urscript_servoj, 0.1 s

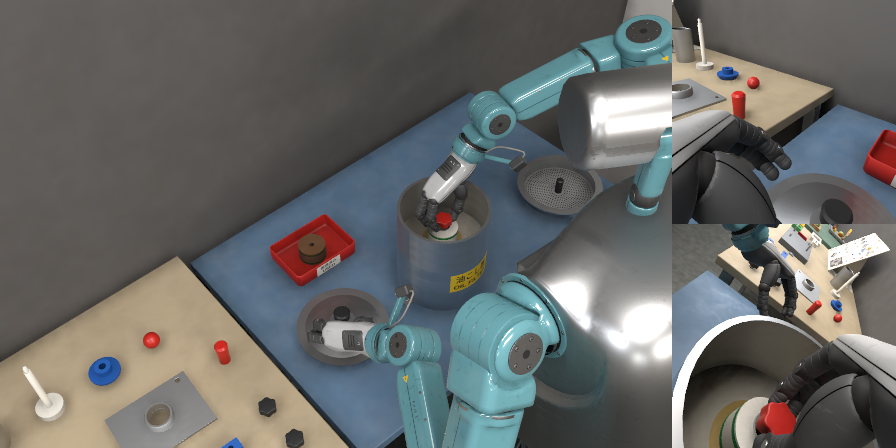R joints 101 27 -107 102 99 -39 -13, 440 4 174, -2 0 -100, 12 99 -1, 23, tips 16 27 124, 22 66 126, 4 65 125. L joints -16 26 -13 136 -22 -66 108, 411 263 93, 62 -35 -71, -49 -87 0, 65, tips 15 -7 124, 21 -86 125, 4 -86 125. Torso joints 296. Base. Camera -305 686 1283, 58 -34 -74, -57 -82 -6
servoj([1.7641, 0.4673, -1.8627, 1.7817, 1.7297, -0.6747, -0.2303]) # right
rq_move(193) # right
set_thumb([0.016, 0.027, 0.124]) # right
set_index([0.022, 0.066, 0.126]) # right
set_middle([0.004, 0.065, 0.125]) # right
servoj([-0.2820, 0.4499, -0.2208, 2.3806, -0.3850, -1.1479, 1.8813]) # left
rq_move(84) # left
set_thumb([0.015, -0.007, 0.124]) # left
set_index([0.021, -0.086, 0.125]) # left
set_middle([0.004, -0.086, 0.125]) # left
set_torso([0.296])
set_base([0.000, 0.000, 0.0000])

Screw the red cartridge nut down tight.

servoj([1.8137, 0.4804, -1.9244, 1.9129, 1.3163, -0.6451, 0.4175]) # right
rq_move(232) # right
set_thumb([0.018, 0.052, 0.116]) # right
set_index([0.020, 0.046, 0.119]) # right
set_middle([0.004, 0.058, 0.122]) # right
servoj([-0.2797, 0.4480, -0.2229, 2.3792, -0.3867, -1.1497, 1.8803]) # left
set_thumb([0.015, -0.006, 0.124]) # left
set_middle([0.004, -0.087, 0.125]) # left
set_base([0.000, 0.000, -0.0001])
